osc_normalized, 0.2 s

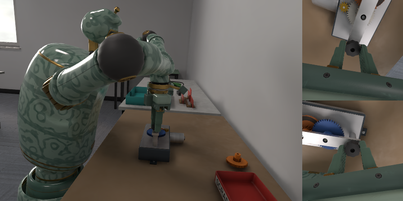R 431 -186 123, -1 0 -100, 31 -95 0, 28. L 450 18 123, 0 0 -100, -100 -2 0, 28. Base. Camera 392 -892 383, 2 97 -23, 100 -1 5

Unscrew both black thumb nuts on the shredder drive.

[0.000, -0.001, 0.000, 0.011, 0.002, 0.002, 0.21, 0.004, 0.000, 0.002, 0.000, 0.000, -0.005, 0.22, 0.000, 0.000, 0.000]
